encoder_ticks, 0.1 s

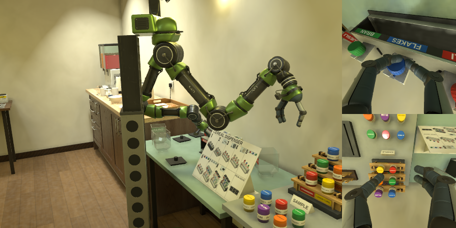R joints 23 33 106 -25 -105 -154, 561 -472 1161, 0 1 -100, -45 89 1, 65, tips 0 -41 145, 12 40 146, -12 40 146. L joints -14 -34 124 -34 -71 -40, 382 202 892, 68 -19 -70, -13 92 -38, 17, tips 0 19 144, 12 -2 139, -12 -29 146. Torso joints 704. Base. Camera -10 -1707 1494, 6 97 -22, 100 -7 -4
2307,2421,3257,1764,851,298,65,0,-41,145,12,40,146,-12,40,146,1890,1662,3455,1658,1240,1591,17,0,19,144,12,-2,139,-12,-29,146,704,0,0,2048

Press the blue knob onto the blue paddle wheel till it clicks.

2304,2423,3250,1761,853,301,65,0,-41,145,12,41,146,-12,41,146,1923,1692,3440,1667,1248,1560,3,0,-7,130,12,-1,139,-12,1,136,704,0,0,2048
